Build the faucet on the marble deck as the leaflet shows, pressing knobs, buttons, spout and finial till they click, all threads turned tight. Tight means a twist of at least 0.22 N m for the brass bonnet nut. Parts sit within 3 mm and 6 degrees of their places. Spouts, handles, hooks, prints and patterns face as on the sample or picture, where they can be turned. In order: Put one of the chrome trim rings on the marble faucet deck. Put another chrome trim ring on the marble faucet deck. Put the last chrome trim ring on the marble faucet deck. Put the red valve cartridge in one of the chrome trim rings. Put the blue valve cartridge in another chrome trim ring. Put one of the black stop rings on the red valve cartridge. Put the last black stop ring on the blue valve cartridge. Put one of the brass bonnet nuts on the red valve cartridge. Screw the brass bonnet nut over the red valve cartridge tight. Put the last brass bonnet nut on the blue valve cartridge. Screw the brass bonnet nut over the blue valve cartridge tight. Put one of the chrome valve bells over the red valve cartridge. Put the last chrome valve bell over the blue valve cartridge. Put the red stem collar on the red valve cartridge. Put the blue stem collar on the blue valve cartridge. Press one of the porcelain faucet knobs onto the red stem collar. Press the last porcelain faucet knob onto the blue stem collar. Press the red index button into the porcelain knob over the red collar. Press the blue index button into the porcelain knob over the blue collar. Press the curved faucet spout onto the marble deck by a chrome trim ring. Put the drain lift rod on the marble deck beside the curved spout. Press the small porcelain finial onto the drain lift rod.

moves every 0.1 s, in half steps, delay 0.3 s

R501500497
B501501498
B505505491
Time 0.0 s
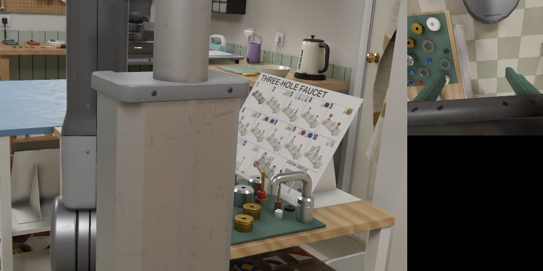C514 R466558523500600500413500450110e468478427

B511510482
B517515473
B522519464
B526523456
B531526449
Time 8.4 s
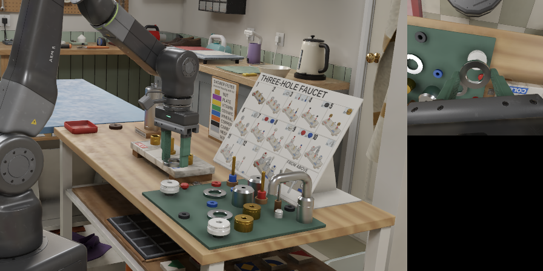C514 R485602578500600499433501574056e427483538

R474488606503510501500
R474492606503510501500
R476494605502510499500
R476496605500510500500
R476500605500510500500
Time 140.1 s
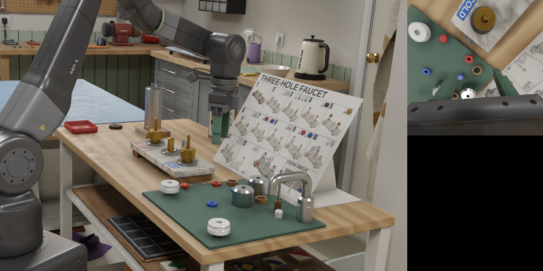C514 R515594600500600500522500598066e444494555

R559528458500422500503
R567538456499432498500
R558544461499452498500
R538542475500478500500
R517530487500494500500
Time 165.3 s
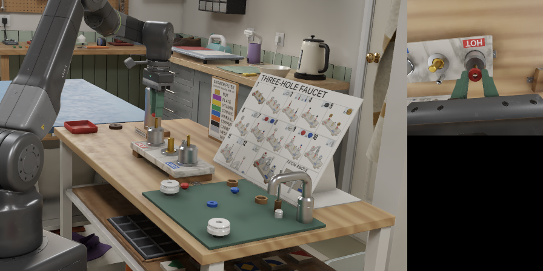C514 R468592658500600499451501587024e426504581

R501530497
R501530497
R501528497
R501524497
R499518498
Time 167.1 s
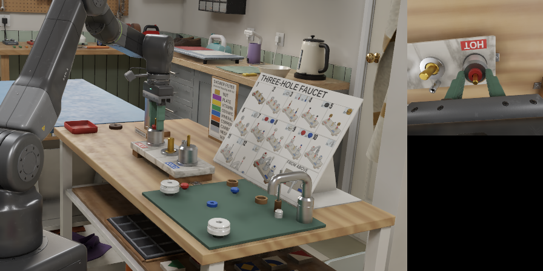C514 R468601658500600499451500587038e427506584

R500464496
R504440483
R514424465
R525428441
R534448421
R538470409
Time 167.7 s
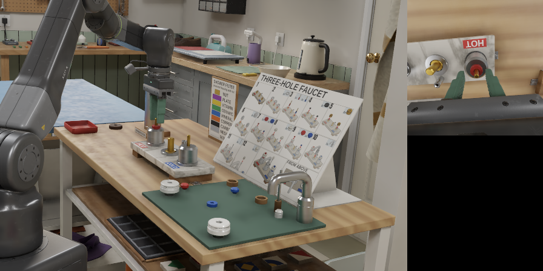C514 R469595657500600500451500587038e426503581

R540488402
R542502401500500500503
R542510401
R541516403
R539522404
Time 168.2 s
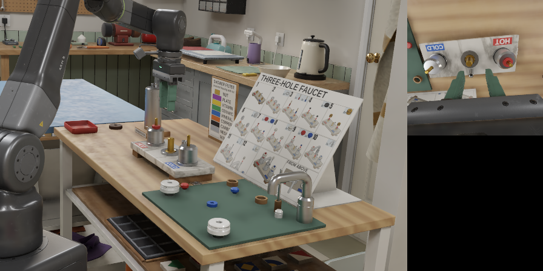C514 R477583636500600500451500587038e427493565

R539528404
R539530406
R539532406
R538534407
R538538409
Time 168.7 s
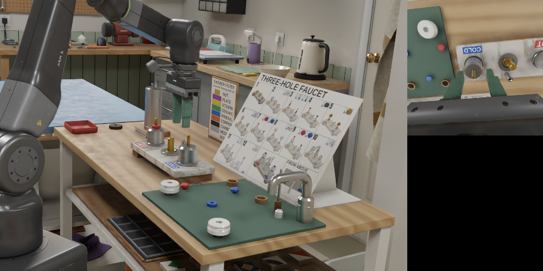C514 R489588610500600500451500587041e430488552

R538540409
R537544411
R535546412
R534550415
R533552417
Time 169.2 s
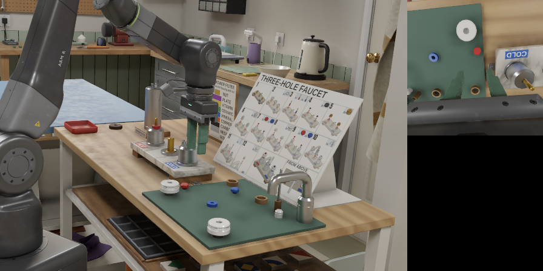C514 R500599585500600500451500587041e435487544

R527550434
R516542458
R507528478
R501512491
hold
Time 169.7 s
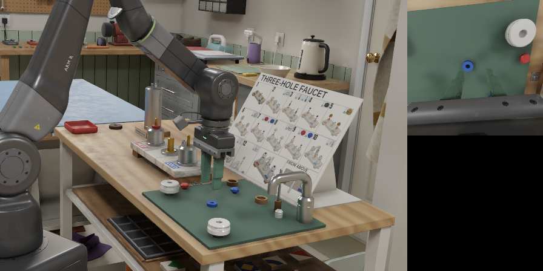C514 R509612563500600500451500587041e446490541

R497498499
hold
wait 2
R497498503
hold
hold
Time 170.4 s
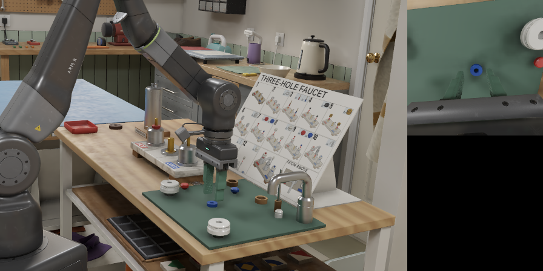C514 R510616560500600500451500587041e448491541

hold
R498510501
R496522501
R496524501
R498520501
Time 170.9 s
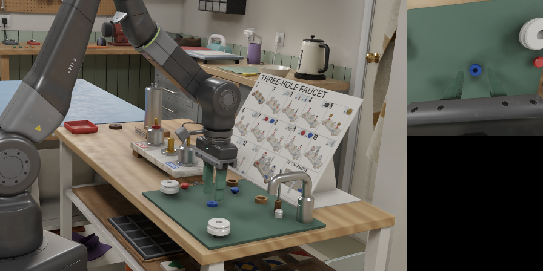C514 R510616560500600500451500587041e448491542

hold
R497502499
hold
R497500499500500500460
hold
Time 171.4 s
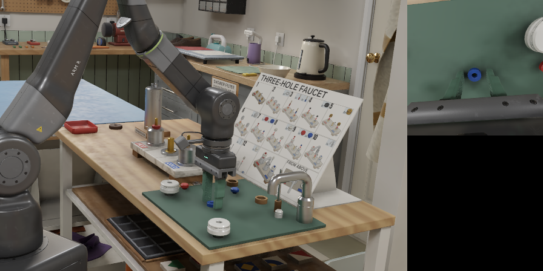C514 R510622560500600500451500587041e451493544

hold
hold
hold
hold
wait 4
R497486503
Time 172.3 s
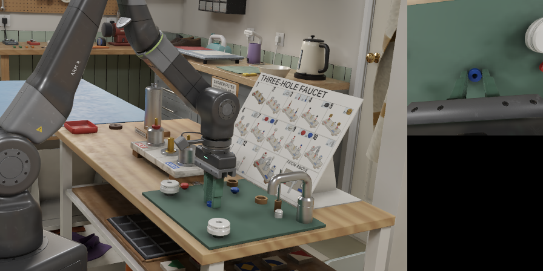C514 R509622560500600500451500587024e451493544

R495466510
R489448528
R482438554
R474436574
R472438583
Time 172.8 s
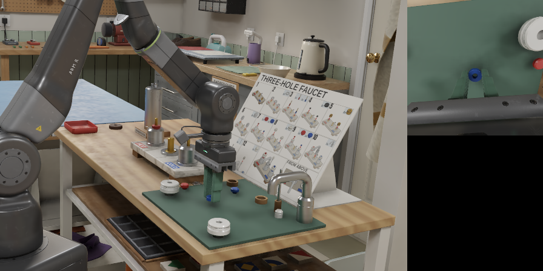C514 R509617562500600500451500587023e449492543

R470444586
R470448586
R471452588
R470454590
R469462593
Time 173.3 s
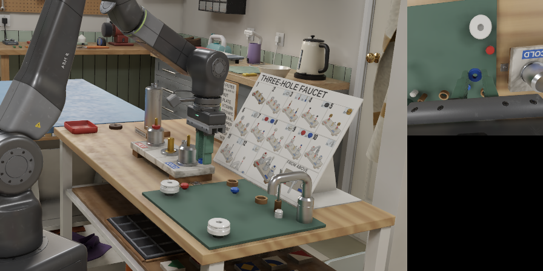C514 R502601583500600499451501587023e438488545

R469470593
R474484578
R482500554
R489510528
R495506510
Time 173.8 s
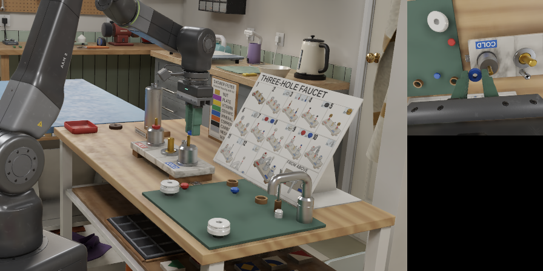C514 R495591608500600499451501587023e434489553

hold
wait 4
R499500496
hold
hold
R499498498
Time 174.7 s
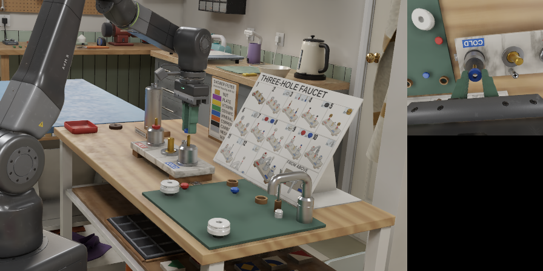C514 R493592614500600500451500587023e434491557

hold
R499500498
R499502498
R499508498
R497516499
R497522499
R500526500
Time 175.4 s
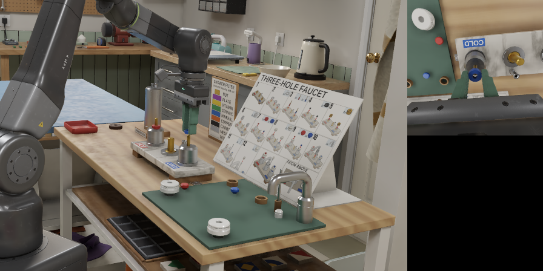C514 R493593614500600500451500587023e434491557

R499528498
R499526498
R499522498
R499520498
R499514498
